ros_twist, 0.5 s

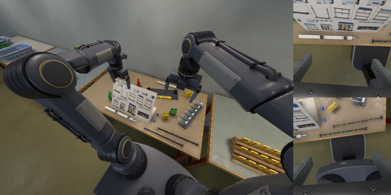R 373 53 488, 0 0 -100, 0 -100 0, 110. L 370 411 402, 0 0 -100, 0 -100 0, 110. Base. Head 29 51. Camera 38 37 836, 55 31 -77, 49 -87 0

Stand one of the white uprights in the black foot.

right_twist: {linear: {x: 0.001, y: 0.002, z: 0.000}, angular: {x: 0.00, y: 0.00, z: 0.00}}
right_gripper: {position: 0.110}
left_twist: {linear: {x: 0.001, y: 0.002, z: -0.001}, angular: {x: 0.00, y: 0.00, z: 0.00}}
left_gripper: {position: 0.110}
cmd_vel: {linear: {x: 0.100, y: 0.073}, angular: {z: 0.573}}
head: {pan: 0.00, tilt: 0.00}
